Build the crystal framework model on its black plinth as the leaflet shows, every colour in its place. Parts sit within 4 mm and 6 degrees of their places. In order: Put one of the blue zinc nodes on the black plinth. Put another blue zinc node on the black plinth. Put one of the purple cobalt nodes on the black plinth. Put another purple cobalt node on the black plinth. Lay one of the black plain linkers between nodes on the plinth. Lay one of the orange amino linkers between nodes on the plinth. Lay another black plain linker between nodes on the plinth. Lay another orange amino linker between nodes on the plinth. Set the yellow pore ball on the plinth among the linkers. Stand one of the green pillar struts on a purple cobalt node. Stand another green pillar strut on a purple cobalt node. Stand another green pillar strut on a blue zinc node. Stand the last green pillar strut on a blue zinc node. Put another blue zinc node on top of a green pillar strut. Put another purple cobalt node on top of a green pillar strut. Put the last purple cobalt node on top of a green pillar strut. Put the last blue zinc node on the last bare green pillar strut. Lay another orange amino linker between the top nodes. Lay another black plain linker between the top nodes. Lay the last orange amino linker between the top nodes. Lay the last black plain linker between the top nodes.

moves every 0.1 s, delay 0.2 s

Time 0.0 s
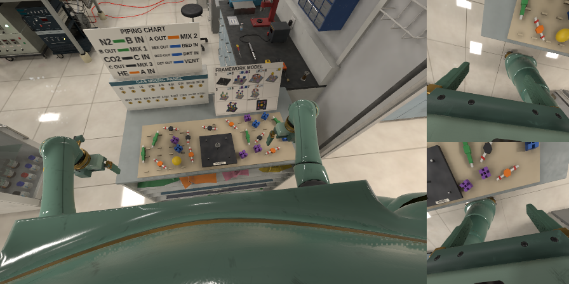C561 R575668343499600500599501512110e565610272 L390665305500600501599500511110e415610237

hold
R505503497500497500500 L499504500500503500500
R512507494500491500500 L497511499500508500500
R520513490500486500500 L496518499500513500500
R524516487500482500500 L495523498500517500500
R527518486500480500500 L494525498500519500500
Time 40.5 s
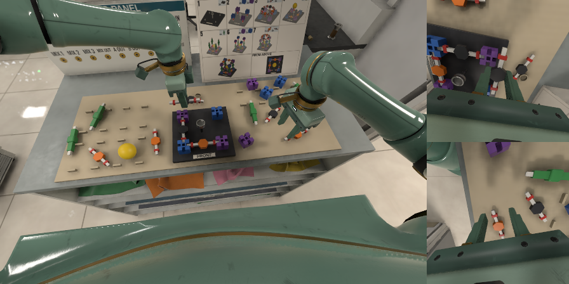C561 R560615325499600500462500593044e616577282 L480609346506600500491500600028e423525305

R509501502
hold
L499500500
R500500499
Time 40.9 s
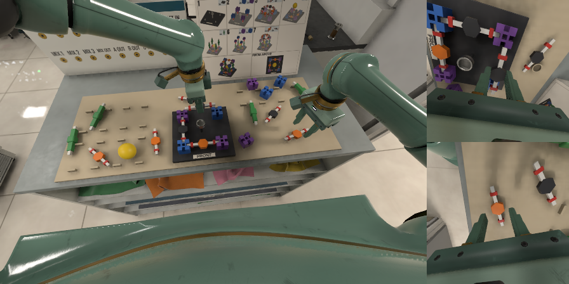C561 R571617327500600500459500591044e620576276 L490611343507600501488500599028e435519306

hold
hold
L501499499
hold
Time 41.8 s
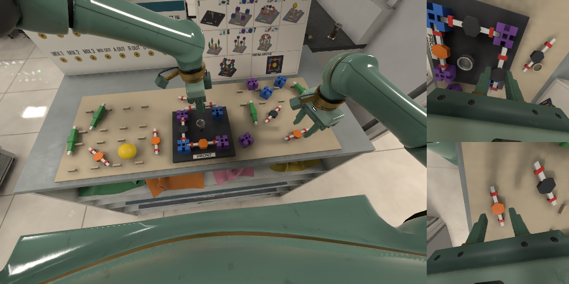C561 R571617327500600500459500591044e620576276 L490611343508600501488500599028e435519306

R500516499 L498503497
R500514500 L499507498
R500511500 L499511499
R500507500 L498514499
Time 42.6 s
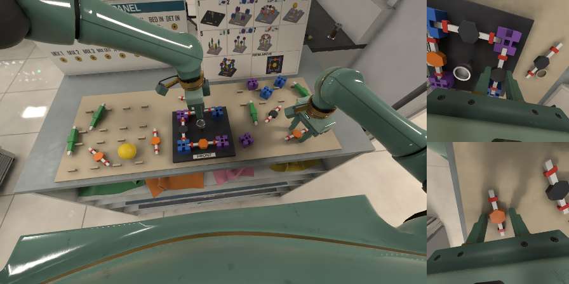C561 R571626327500600500457500590044e618581273 L489617342508600501489500599028e434523306

L501503500500500505500e515499500
Le507500500
hold
hold
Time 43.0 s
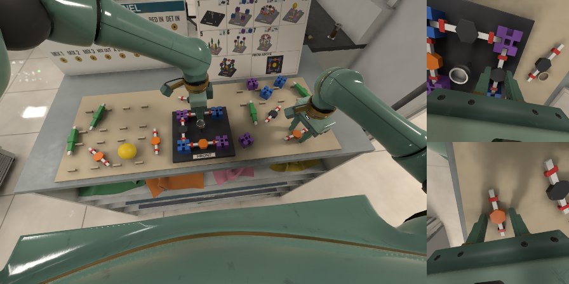C561 R571626327500600500457500590044e617581273 L489620342499600500489500599028e441523307

hold
R500500500500500500460 L500501499500500501513
R500500500500500500460
R500499500500500500460
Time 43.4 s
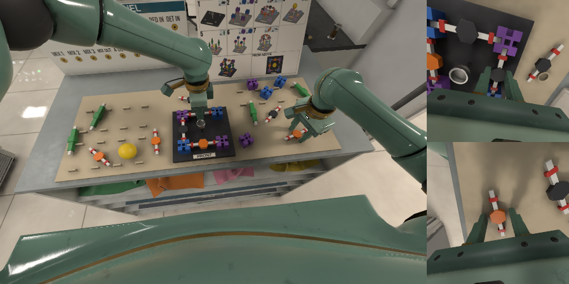C561 R571627327500600500457500590044e618581273 L489620342499600500489500599028e442523307

R500499500500500500490 L500499500
R500497499500500500490 L500497500
R499487499500499500490 L500484500
R496476500500498500500e504490509 L498470498500501499500
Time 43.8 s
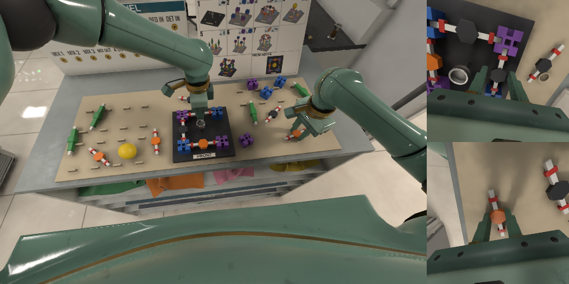C561 R571626327500600500457500590028e618581273 L489620342498600500489500599041e442523307

R484473501500492500500 L490464493500504500500
R470477501499484501500 L480467486500509500526
R457483502499478501500 L464481478500516500500
R450490502499474501500 L450495470500522500500
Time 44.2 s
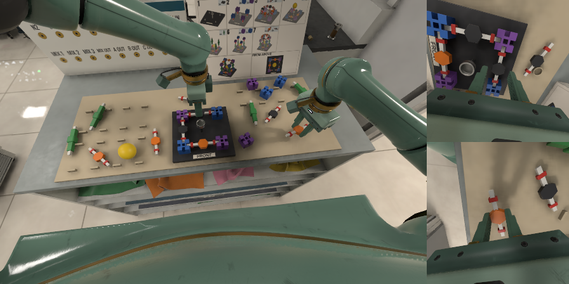C561 R568619327500600500453500588028e618578277 L487610341499600500491500600041e439515305

R447493502499472501500 L443504466499525500500e445490484
R448493502498472502500e466501532 L442505465499526500500
R448493502498473502500e467496532 L443505464499526501500
R449494502499473502500e464494531 L443507463499526501500e434515471
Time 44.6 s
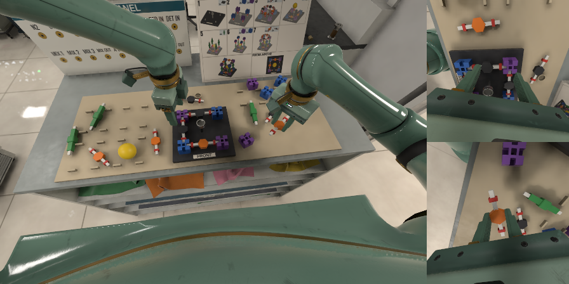C561 R552614328499600498428501570028e607579290 L472605332499600501514499599067e419508299

R448494502499472501500e462493529 L444510464499526501500e427534464
R448495501498472501500e459493527 L446515466499524500500e430547458
R448495501498473501500e457491524 L458521474499518501500e450546464
R451496502499474501500e457492519 L473524483499511501500e470540475
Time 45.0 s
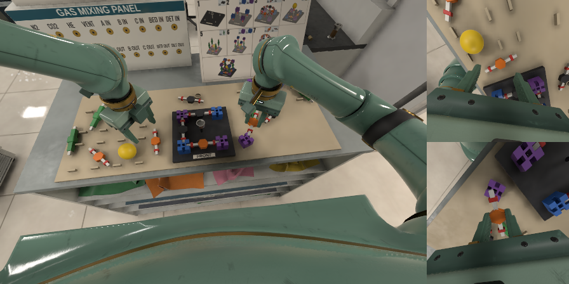C561 R528612329499600495405500531028e592576303 L447608316500600501554499584067e392513287

R461500502499478501500 L487516492499505501500e488523489
R472505501499484501500 L495506497e496509496
R485504500500492501500 L500500499
hold
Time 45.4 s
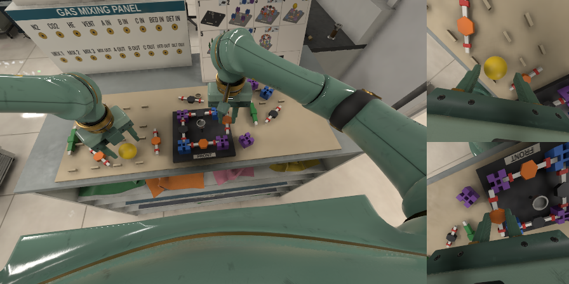C561 R510610329501600493400501498028e575573311 L435616309500600500568500573067e378529276

hold
hold
R500501499500499500500 L499503499
R501502499 L498507498
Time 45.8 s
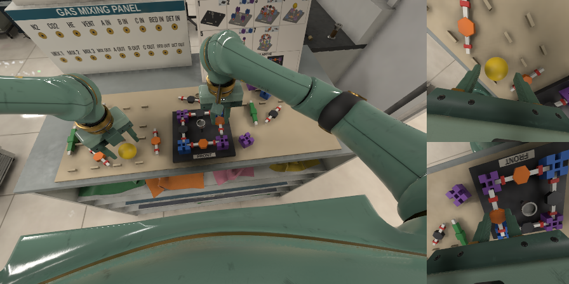C561 R504611330501600492401500487028e570575311 L434616308500600500568500573067e378529276

R501502499500499500500 L498512498
R501502499500499500500 L499514499
R500505499 L500512499
R500508500 L500509499
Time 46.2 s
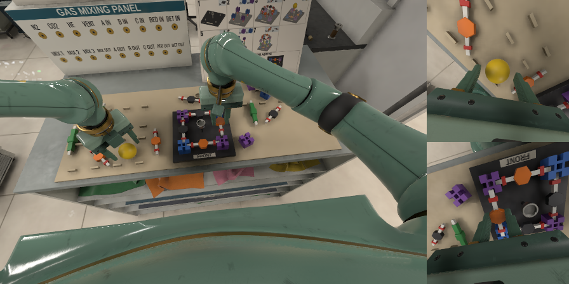C561 R505612329501600492401500486028e571575311 L434619308500600500568500573067e378531276

R500511501 L500505500
R500512502 L500503500
R500511501503500500500
R501508499505500500500
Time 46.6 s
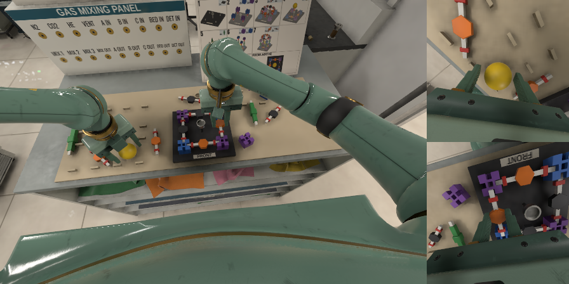C561 R505615329501600492401500486028e570578309 L434623308500600500568500573067e378533276

R501505499505500500500
R501504499503500500500
R501503499501500500500
hold
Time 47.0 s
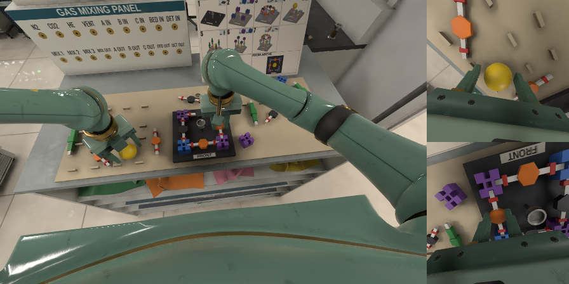C561 R505619330500600498401500486028e570581307 L434623308500600500568500573067e378533277

hold
R500500500500500500500
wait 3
R500500499500500500513 L500500500500501500460
L501500500500501500460
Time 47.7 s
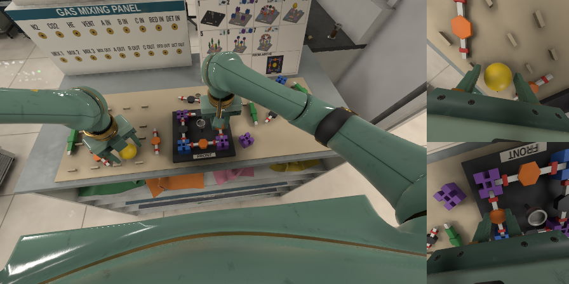C561 R504619330500600500401500486028e571582306 L434623308500600500568500573067e378533276

L501499500500500500460
L500499499500500500490
R501494500499500500500 L500495499500500500490
R500481499 L501484500500500500490
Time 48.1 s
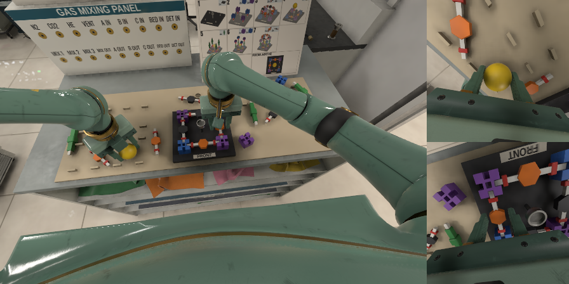C561 R504619330500600500401500486041e571582306 L434624308500600500569500573050e378533277

R500466499 L507475502500502500500
R501453500 L520472506500506500500
R505455503503500501496 L533475511500511500500
R513475509510501501500 L545480516500516500500
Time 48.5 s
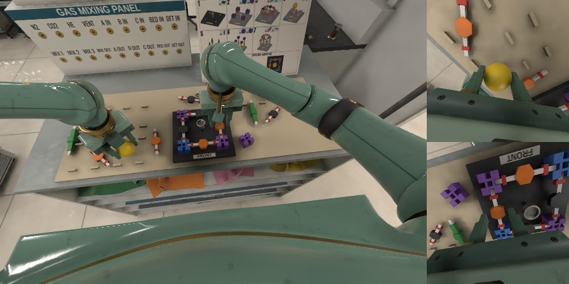C561 R505614329500600499401500486041e572576310 L434619308500600500569500573050e378530276

R519497513516501502500e523503493 L553485518500518500500
R523509515519501502500 L555486518500519500500
R523513515520501502500 L555486518500519500500
R523514515521501502500 L555486518501519499500
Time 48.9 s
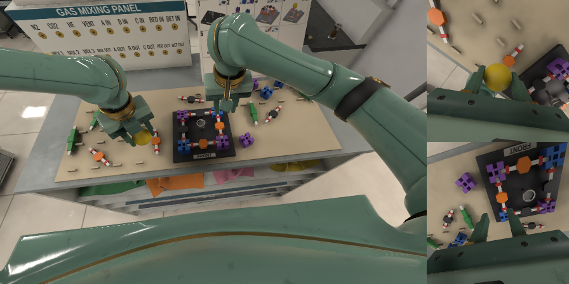C561 R509601333498599512401500487037e578568313 L451610314500600500583501556050e390525288

R523513515521501502500 L554487519501518499500
R524513515521502502500e523528468 L554488519501518499500
R524513515521502502500e523525466 L550491517500517500500
R524512515521501501500e526517468 L539497513500514500500
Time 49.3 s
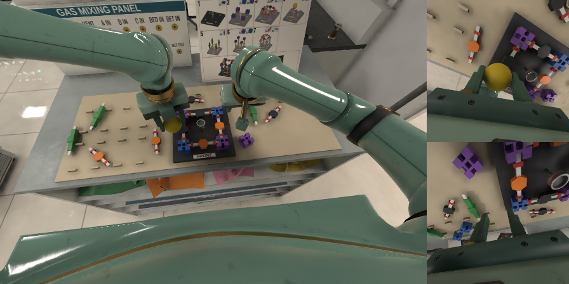C561 R518607339495592540401500488037e588579303 L474604322500600500595500532050e410523300

R524511515521501501500 L526501509501509499500
R523511515521501501500 L511502504501504499500
R521510513520501501500
R518509511517500501500
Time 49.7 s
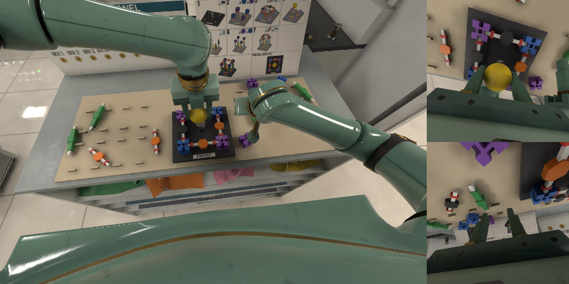C561 R528612346494576564400500491037e598586290 L490602328500600500599501513050e425525305

R514506508513500501500
R508503504
hold
hold
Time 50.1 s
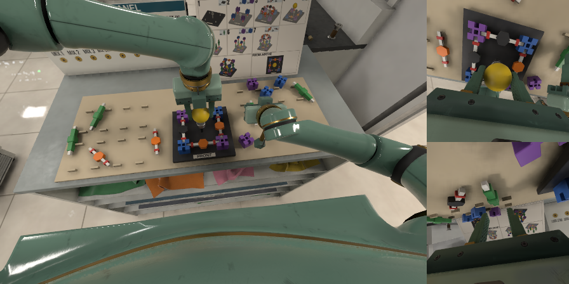C561 R535615351494559581400500492037e607585283 L491603328500600500599500512050e425526306

hold
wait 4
R499504499500499500500 L499501500
R498509499 L499504500
R499514499500499500500 L499509500
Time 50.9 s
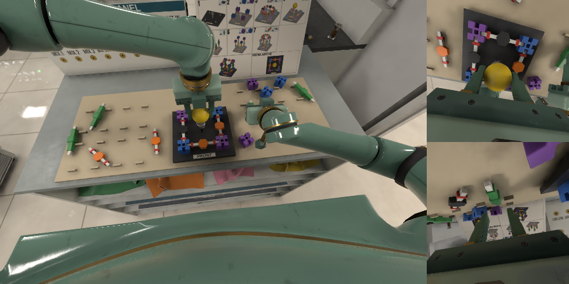C561 R536616351493558581400500492037e608585283 L491603328500600500599500512050e425526306

R499516499 L499513500
R500514499 L500510500
R500510499
R500506500
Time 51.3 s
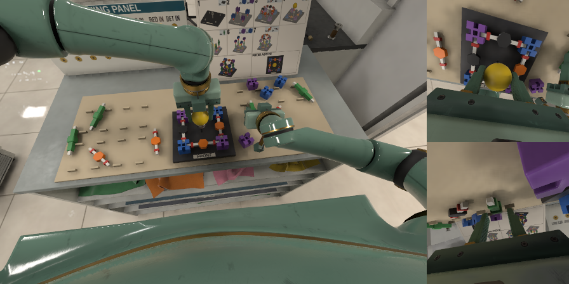C561 R535622351492558581400500491037e608586282 L491607328500600500599500512050e425528306

R500504499
hold
hold
R500499500
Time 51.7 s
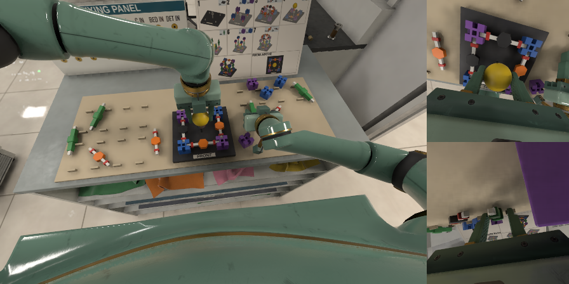C561 R535624351492558581400500491037e607587281 L491607328500600500599500512050e425529306

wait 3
R500499499500500500463 L500499499500500500514
hold
R500500500
hold
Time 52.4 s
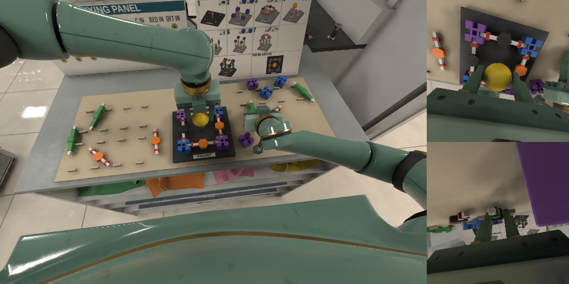C561 R535624351492558581400500491021e607587281 L491607328500600500599500512064e425529306

R500492500 L499492500
R499477499 L498478500
R496469496495500500500 L490466501499501500500
R492474491488500499500 L476463503497503500500
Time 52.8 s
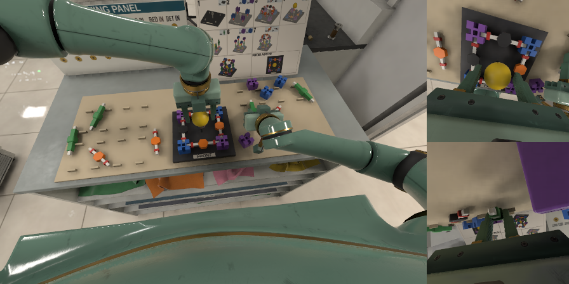C561 R535623351492558581400500491021e608586281 L491606328500600500599500512064e425528306

R488482487483500498500 L461474506494504499473
R485487485480500498500 L450492508493505499500
R485489485479500498500 L445506509492505500500
R486490484479500498500 L445514509492505500500
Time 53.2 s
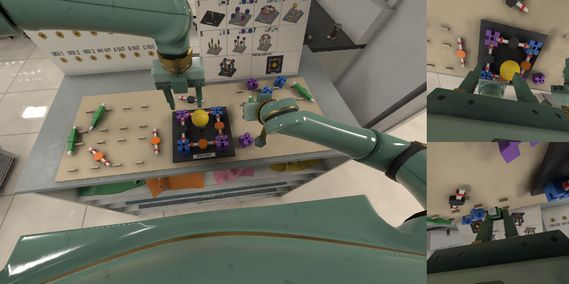C561 R532612347493571570400500490021e605585286 L479593330501600495600500508047e417521303

R486490483479500498500 L445516508493505500500
R486490483479500498500 L445517508493505501500
R486491483479500498500 L445516508493505501500
R486492483478500498500 L445516509493505501500
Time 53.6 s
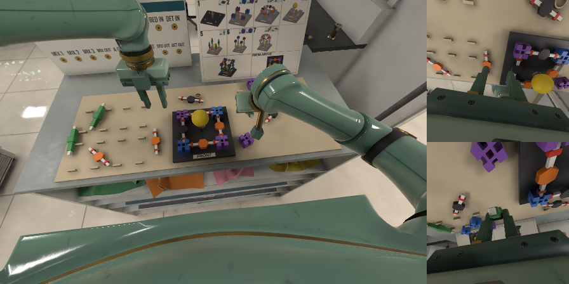C561 R527608340495588547401500490021e596584294 L457598334501599485600499500037e403527298

R486492483478500498500 L445516508493505501500
R486492483478500499500 L445515508493505501500
R486492482479500499500 L446515508493506501500
R486491482479500498500 L446516508493506502500
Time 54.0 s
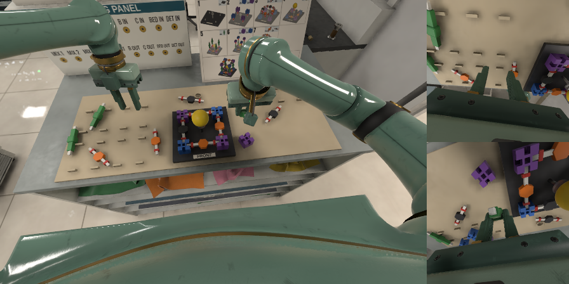C561 R521605333498598519401500489021e589576305 L434605338499597474600499493037e396533294

R486491482479500498500 L446516509493505502500
R486491483479500498500 L445515509494505502500
R486490483479500499500 L450514508494505502500
R487490483479500499500 L459512507495504502500
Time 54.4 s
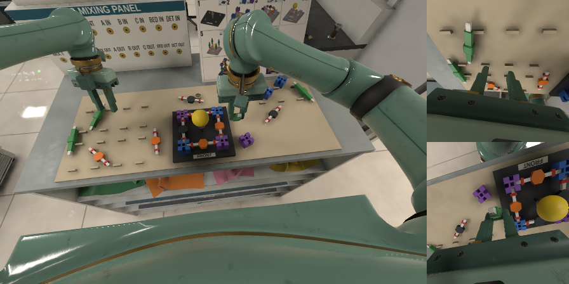C561 R516602327501600493401500489021e583566313 L414611341496594465599499486037e395539293

R487492483479499498500e483482510 L473508505497503502500
R487495483479499498500e482485508 L488503502
R488498484482500498500
R490503486485500498500
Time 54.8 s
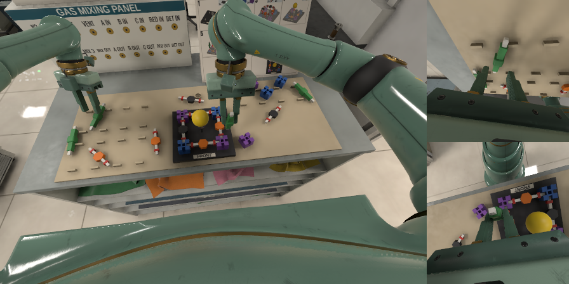C561 R510598319505592460401500487021e576558317 L396616344493591458598499480037e402546297

R493505491489500499500
R497503496
hold
hold
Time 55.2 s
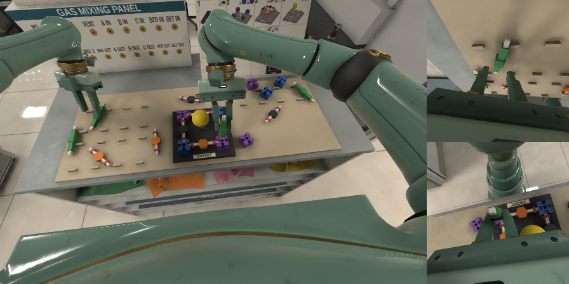C561 R507600315507582443401500487021e570557318 L396616344492591459598500480037e402546297

hold
hold
R501501500 L500504500500501500500
R501503500500501500500 L500509499
R501506500 L501514499500501500500
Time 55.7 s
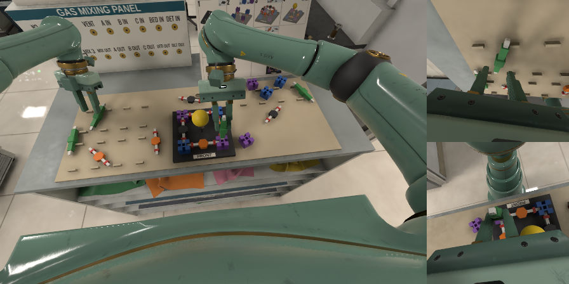C561 R507600315507582443401500487021e570557318 L396616344492591459598500480037e402546297

R500508500 L501516499
R500508500 L500514500
R500506500 L500510500
R500506499 L500506500
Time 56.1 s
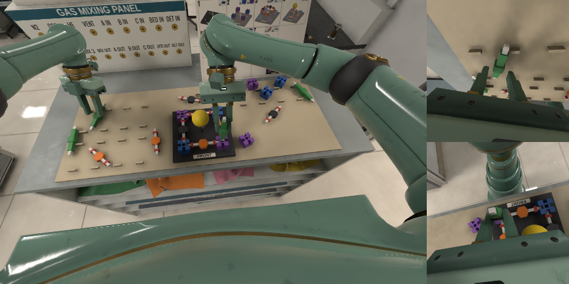C561 R507601315507582443401500488021e570559318 L396621344491591459598500479037e404550297

R501507499 L500504499
R501507499
R501505499
R501503499
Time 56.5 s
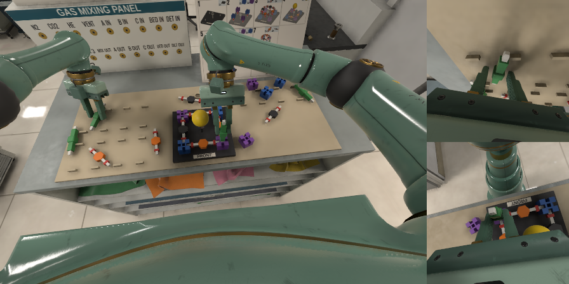C561 R507605315507582443401500488021e570561317 L396625344491591459598500479037e406552298

hold
hold
R500500500
hold
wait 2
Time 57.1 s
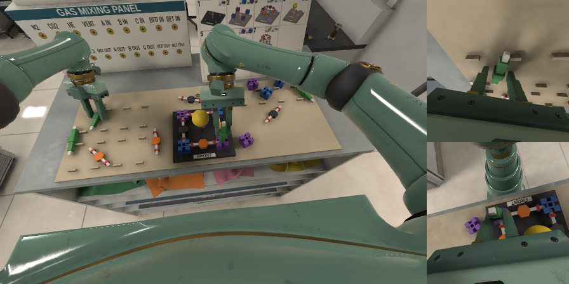C561 R507606315506582443401500488021e570562317 L396625344491591459598500479037e406552298

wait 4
R500500500500500500513 L501500500500500500463
hold
hold
R500499499
R500497501 L500496499
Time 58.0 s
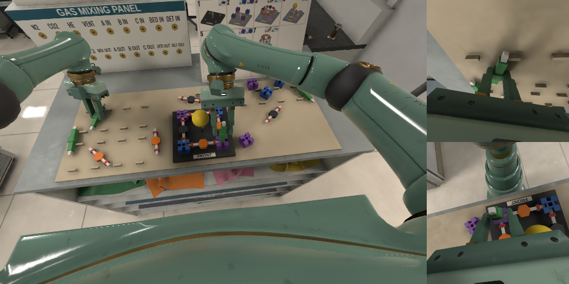C561 R507606315506582443401500488034e570562317 L396625344491591459598500479021e406552298

R500487508 L500484499
R502479515501503500500 L502473500502501500500
R510480519501512500500 L510471501506505498500
R519488520500520500503 L518475500509509497500
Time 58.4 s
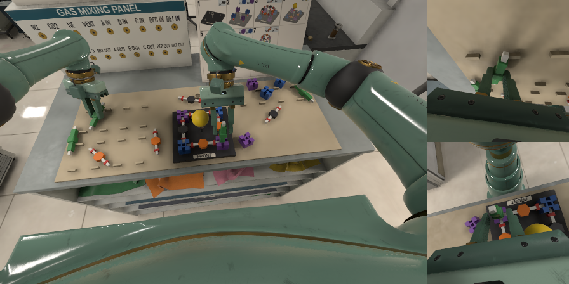C561 R507605315506582443401500488034e569560318 L396624344491591459598500479021e404550297

R526495521500526500500 L524481500512511496500
R529500520500529500500 L526487501513512495500
R530503519500530500500 L527490501513512494500
R529504520500529500500 L527491501513513494500
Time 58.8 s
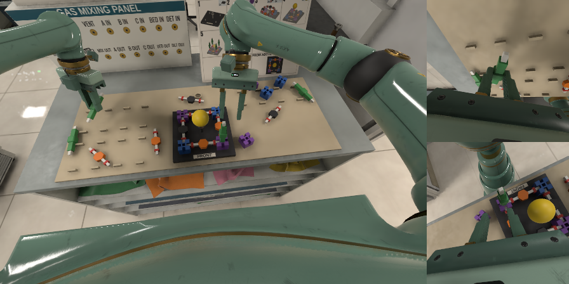C561 R513599325492582443401500513037e578556317 L403613344490595472595501468021e393542291

R529504521500529500500 L527491501513513493500
R530504521500529501500 L527492501513513492500
R530504520500530501500 L528493501512512492500
R531505521501530500500 L528493500512512491500
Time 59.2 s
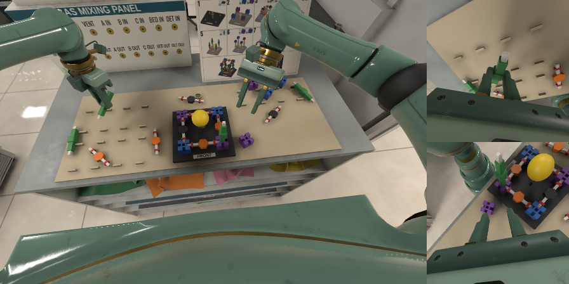C561 R523600332472582450413500549037e594558311 L412609345494599489589501453021e385540285

R531505522501530500500 L528493500512513490500
R531506522500529500500 L528494500512513490500
R531506522500529500500 L528495500511513490500
R532507522500529500500 L529495500510512490500
